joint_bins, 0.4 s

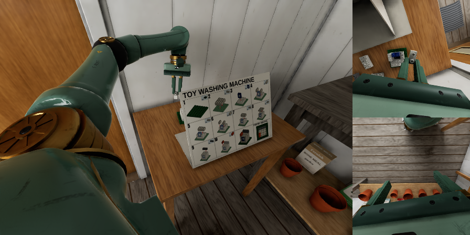R joints 103 55 -84 122 -125 118 -152, 430 -228 965, 0 0 -100, 0 100 0, 110. L joints 110 67 -104 60 148 -123 82, 483 541 938, -19 -19 -96, -72 70 0, 14. Torso joints 256. Base. Head 55 42. Camera 149 68 1297, 43 61 -67, 82 -57 0

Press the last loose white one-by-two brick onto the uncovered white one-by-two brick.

128 128 128 128 128 128 128 255 96 114 131 103 116 181 140 0 128 128 128 128 128 128
